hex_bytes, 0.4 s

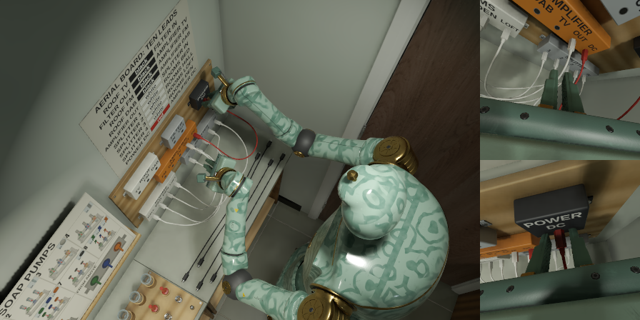R -127 1196 769, -60 73 33, 47 -1 88, 28. L -127 1266 565, -49 61 62, 37 -50 78, 8. Base. Camera 1593, -2 91 42, 100 2 0

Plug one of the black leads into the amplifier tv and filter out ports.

7F37FF7BA800800800BE880B7D77F6813807802EAB800800800
